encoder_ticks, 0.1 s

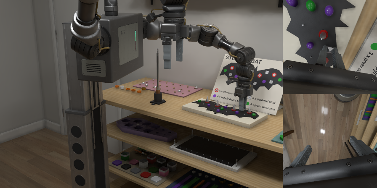R joints -27 142 34 98 -77 44 131, 477 -416 450, 0 0 -100, 0 100 0, 110. L joints 84 33 -112 59 -66 8 96, 612 386 44, 0 0 -100, 39 92 0, 17. Torso joints 782. Base. Camera 804 -1465 679, -37 88 -29, 92 38 -2
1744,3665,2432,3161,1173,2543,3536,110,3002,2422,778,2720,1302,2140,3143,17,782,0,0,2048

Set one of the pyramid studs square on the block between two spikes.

1742,3667,2432,3158,1174,2544,3536,110,2996,2418,777,2712,1307,2141,3140,0,782,0,0,2048
